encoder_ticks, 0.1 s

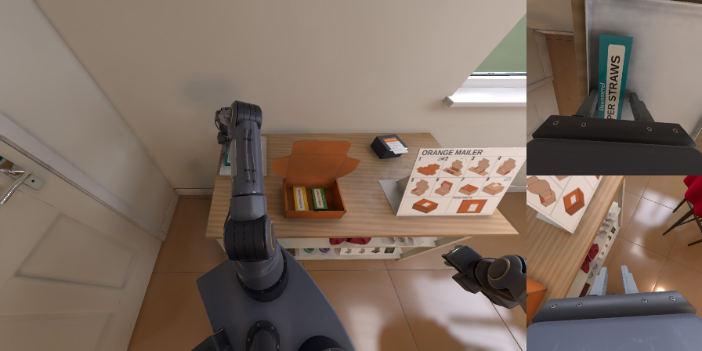R joints -58 27 -52 115 -11 23 21, 488 -148 206, 47 -2 -88, -5 -100 0, 24. L joints 55 50 -35 57 24 59 -27, 242 744 19, 0 0 -100, 84 -55 0, 57. Torso joints 471. Base. Head 57 53. Camera 12 64 727, 32 50 -80, 84 -54 0
1383,2360,1459,3355,1925,2314,2291,24,2671,2620,1649,2701,2325,2721,1744,57,471,0,0,2048,2698,2653

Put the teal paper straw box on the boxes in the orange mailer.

1383,2360,1459,3355,1925,2314,2291,24,2670,2620,1647,2699,2325,2723,1751,38,471,0,0,2048,2697,2653
